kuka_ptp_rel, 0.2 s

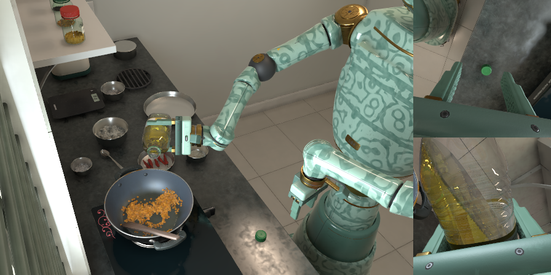R joints 64 19 -87 54 131 75 23, 720 -265 292, 91 -42 0, -15 -33 93, 70. L joints 74 32 -89 102 -138 103 141, 419 117 216, 0 0 -100, 98 21 0, 57. Torso joints 499. Camera 1022 610 1107, -37 -65 -66, -89 45 5

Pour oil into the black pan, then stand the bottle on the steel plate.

R: GRIP(65.5)
